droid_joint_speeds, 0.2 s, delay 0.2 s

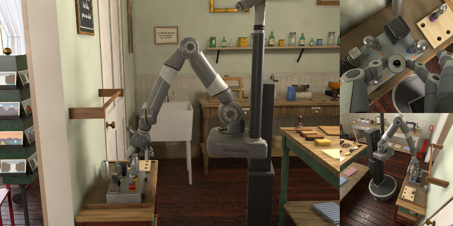R joints -3 28 18 127 114 -34 30, 561 75 943, 37 -23 -90, -44 -90 5, 39, tips 0 -32 175, 30 99 174, 0 30 177, -30 109 169. Torso joints 811. Base. Camera 15 1673 1540, 21 -96 -20, -98 -21 -1

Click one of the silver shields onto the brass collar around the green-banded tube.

[-0.03, 0.06, -0.03, -0.01, -0.08, 0.00, 0.07, 0.84, 0.000, 0.000, 0.000, 0.000, 0.000, 0.000, 0.000, 0.000, 0.000, 0.000, -0.022, 0.012, 0.000, 0.000, 0.000, 0.00]
